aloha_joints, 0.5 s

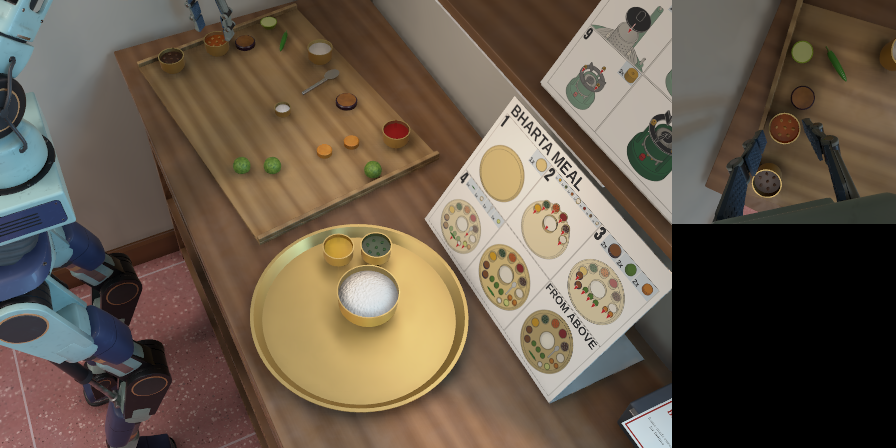R joints -32 49 10 86 -10 37 6, 501 383 80, 11 11 -99, 64 -77 -2, 65. Torso joints 407. Base. Camera 181 -1020 1151, 25 56 -79, 91 -41 -1
[-0.555, 0.849, 0.177, 1.504, -0.182, 0.652, 0.103, 0.47, 0.407, 0.000, 0.000, 0.000]

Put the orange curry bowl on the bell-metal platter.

[-0.572, 0.896, 0.162, 1.485, -0.193, 0.618, 0.115, 0.54, 0.407, 0.000, 0.000, 0.000]
